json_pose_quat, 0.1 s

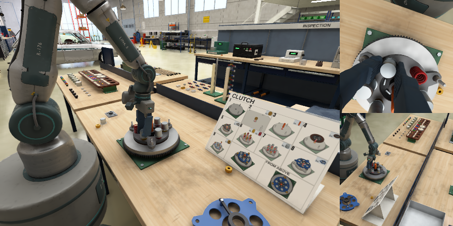R 356 82 102, -11 -4 -99, -32 95 0, 30. Base. Camera 269 -588 494, 28 86 -42, 95 -31 -1
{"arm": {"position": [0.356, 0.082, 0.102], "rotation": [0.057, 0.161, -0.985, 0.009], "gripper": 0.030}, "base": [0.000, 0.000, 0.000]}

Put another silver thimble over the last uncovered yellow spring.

{"arm": {"gripper": 0.045}}
